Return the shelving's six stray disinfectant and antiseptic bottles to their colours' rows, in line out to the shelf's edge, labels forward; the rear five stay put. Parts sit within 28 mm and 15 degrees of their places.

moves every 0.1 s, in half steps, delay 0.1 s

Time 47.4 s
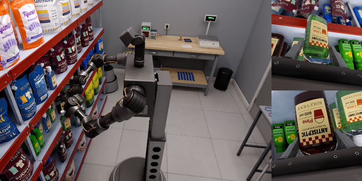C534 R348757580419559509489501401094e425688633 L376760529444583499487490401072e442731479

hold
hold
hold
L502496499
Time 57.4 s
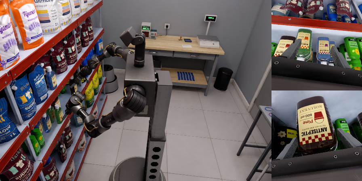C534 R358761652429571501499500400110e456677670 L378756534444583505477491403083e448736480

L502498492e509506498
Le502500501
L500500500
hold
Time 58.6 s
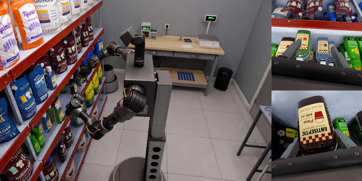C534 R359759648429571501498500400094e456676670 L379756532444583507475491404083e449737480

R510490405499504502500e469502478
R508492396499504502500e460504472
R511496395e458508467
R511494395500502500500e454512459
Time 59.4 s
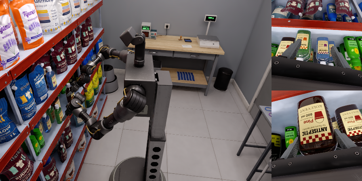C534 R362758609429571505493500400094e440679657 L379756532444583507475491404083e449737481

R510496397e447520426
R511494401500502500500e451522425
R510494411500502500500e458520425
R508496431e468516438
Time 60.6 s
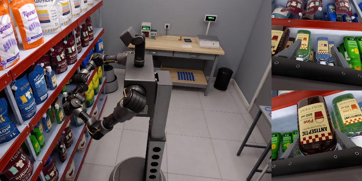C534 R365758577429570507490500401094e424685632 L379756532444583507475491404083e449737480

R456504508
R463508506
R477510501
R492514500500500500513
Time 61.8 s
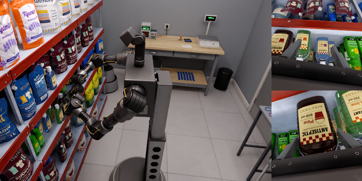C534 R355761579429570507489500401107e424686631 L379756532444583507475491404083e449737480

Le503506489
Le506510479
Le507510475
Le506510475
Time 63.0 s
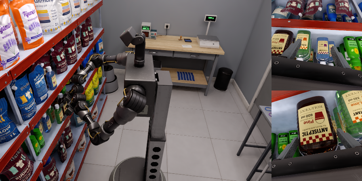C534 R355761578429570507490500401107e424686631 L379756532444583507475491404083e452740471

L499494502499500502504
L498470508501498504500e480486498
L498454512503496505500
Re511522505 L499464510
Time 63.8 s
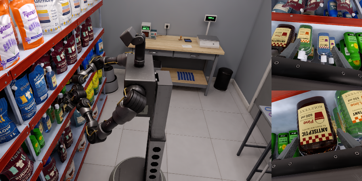C534 R355761578430571507490500401107e428694633 L379749534442581507476491403087e448737470

Re535562502
Re535560500
Re535558496
Re534558491
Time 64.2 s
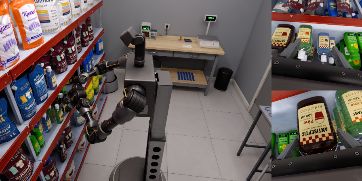C534 R355761578430571507490500401107e435707634 L379749534442581507476491403087e448737470

Re534556489
Re536552486
R500498500e534550483
Re535548481
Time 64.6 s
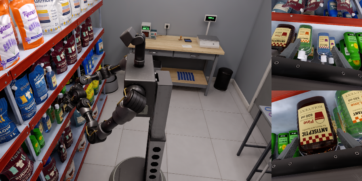C534 R355761578430571507490500401107e442719631 L379749534442581507476491403087e447737470

Re533544479
Re532540478 L500498500
R517496499 L500470508503498505500
R539490495 L496426520503494509500
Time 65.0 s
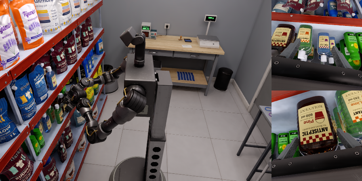C534 R355761579430571507490500401107e449728627 L379749534442581507476491403087e448737470

R558484494 L495398530505492512500
R571482494 L496390534507492512500
R581482493 L497390532507494512500
R589482489 L495390530507494512500
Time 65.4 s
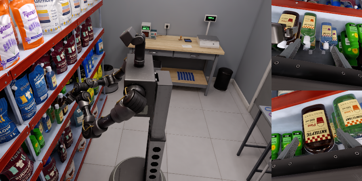C534 R366759577429570507490500401107e457734627 L378731539436576507482493402087e439729474

R591484488 L495390530507492512500
R584484490 L495390532507492512500
R567488493 L495394530507492512500
R550492494 L496400528507494511500
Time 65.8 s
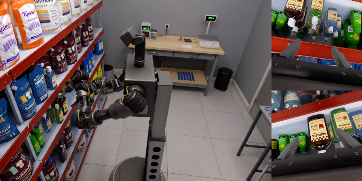C534 R386755575429570507490500401107e472744624 L377705547428569507488497401087e428713484

R528494498 L496422522504496507500
L495444515502496507500
R501500498 L498468508
hold
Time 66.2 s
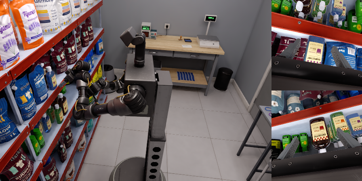C534 R392754575429570507490500401107e475745624 L376691551424565506491499400087e425706488

L500498500
hold
hold
R500496500 L500498500
R500486500e498486499 L500488500e501488498
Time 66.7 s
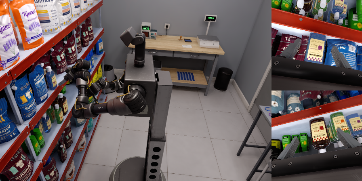C534 R391754575429570507490500401107e475745624 L376689551424564506492499400087e424704489

R501470498e497468503 L500470500e501470498
R501456498e498456499 L502454501e498456499
R502452501e501458496 L502452499e500454500
R502456501e500456500 L502456499e501458498
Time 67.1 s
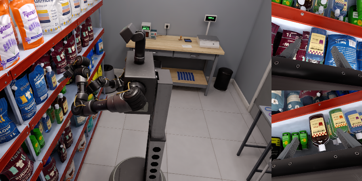C534 R391747575429570507489500401107e475740623 L376682551424564506491499400087e424699489

R500468500e496460507 L500470500e501468496
hold
L498498499
hold
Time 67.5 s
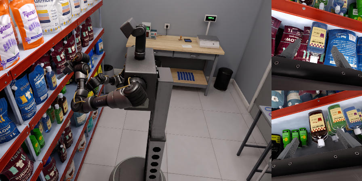C534 R391742575429570507490500401107e474733624 L376677551424565506492499400087e424692489

hold
hold
L480504496502500501500
L456510495
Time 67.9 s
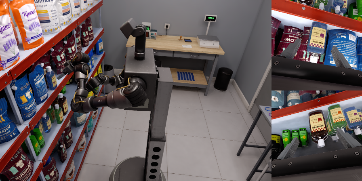C534 R391741575429570507490500401107e475733624 L376677551424564506491499400087e424692489

L439516496
L436516498
L439514501502502501500
L447510503
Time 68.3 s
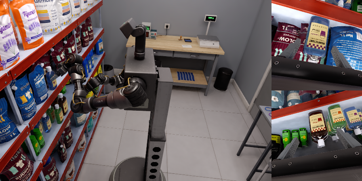C534 R391742575429570507490500401107e475733624 L362681550424565507491500400087e424692488

L461508505
L474504503
L485502502
hold
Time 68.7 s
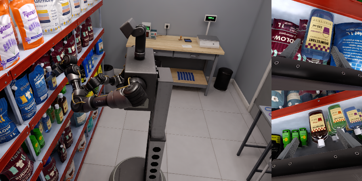C534 R391742575429570507490500401107e475733624 L355682551424564507491501400087e424692489

hold
L502498499500500500476
hold
hold
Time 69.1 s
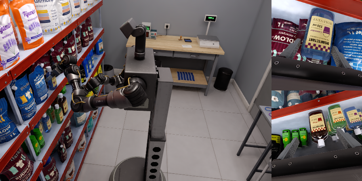C534 R391741575429570507490500401107e475733624 L355682551424564507491501400087e424692489

hold
hold
hold
hold
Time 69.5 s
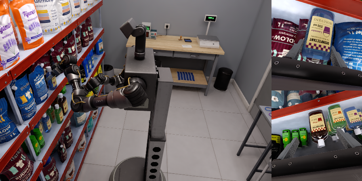C534 R391741575429570507490500401107e475733624 L355682551424564507491500400071e424691489

hold
L500500500500500500490
L501498498
L507488498
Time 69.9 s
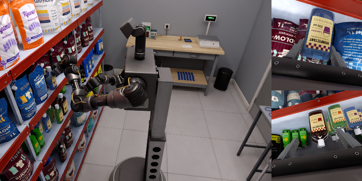C534 R391741575429570507490500401107e475733624 L355682551424564507491500400071e424691489

L518478497
L542476498
L566486495
L584494492
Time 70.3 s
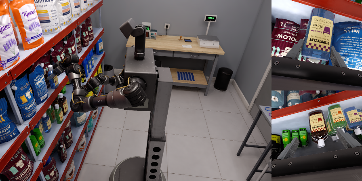C534 R391742575429571507490500401107e475733624 L361679551424564507491500400071e424691489

L588500491
L573516486
L549536483
L521562477
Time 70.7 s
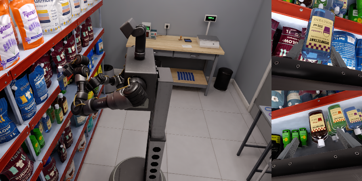C534 R391741575429570507490500401107e475733624 L378682548424564507491500400071e425697484

L505584470
L495598467
L496602465
L496602465
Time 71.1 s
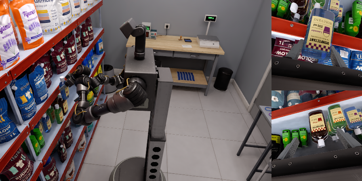C534 R391742575429570507490500401107e475733624 L377699542424564507491500400071e428704475

L495602467
L495600467
L495600467500502500500
L496602465
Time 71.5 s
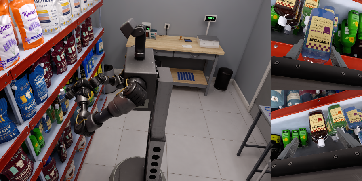C534 R391742575429570507490500401107e475733624 L376720536424564508491501400071e433712462

L496602465
L496602465
L495600467
L495594469
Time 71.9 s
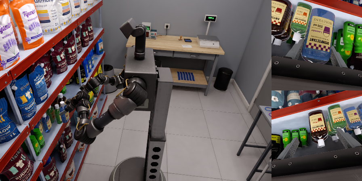C534 R391742575429570507490500401107e475733624 L375742529424564508490501401071e436714450

L496586472
L498566479
L500546485500502500500
L500520492
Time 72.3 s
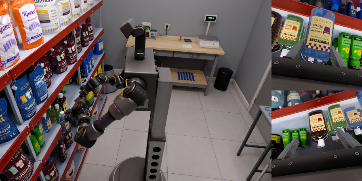C534 R391742575429570507490500401107e475733624 L374759523424564508490501401071e438715445

L501504496
hold
hold
L474498503
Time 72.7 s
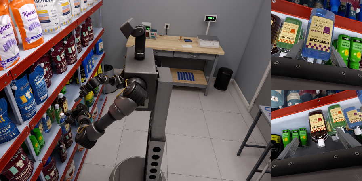C534 R391742575429570507490500401107e475733624 L374761523424564509489501401071e438716444

L446500507
L429500508
R500500500 L424502509
L427502507e482488539
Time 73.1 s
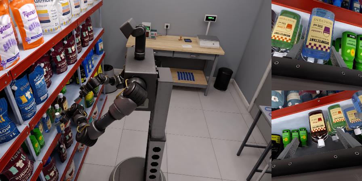C534 R391742575429570507490500401107e475733624 L362762524424564509489501401071e438717449

L438504506e480484538
L461508505
L480514503500500500512
L496510501
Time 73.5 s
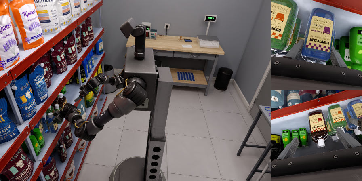C534 R391742575429570507490500401107e474732624 L351764525424565509489501401071e435714457

L500502500
hold
hold
hold
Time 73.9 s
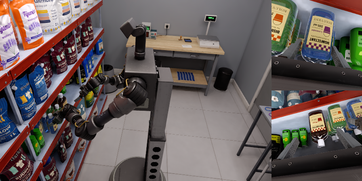C534 R391741575429570507490500401107e474732624 L351764525424564509489500401083e435714457

hold
hold
L500502500
hold
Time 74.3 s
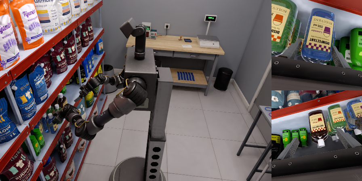C534 R391741575429570507490500401107e474732624 L351765525424564509489500401083e435714457

hold
hold
L523494499
L547488495
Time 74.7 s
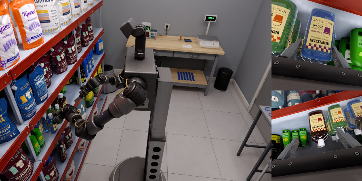C534 R391742575429570507490500401107e474732624 L351765525424564508489500401083e435714457

L567484491
L574480491
L584480490
L590480491e494488457
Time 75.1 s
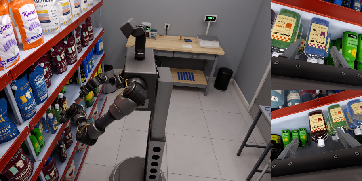C534 R391741575429570507490500401107e474732624 L367761523424564509489501401083e439717447

L590480491e484476464
L582482491e476468474
L562488494e477470487
L542492494e479476494
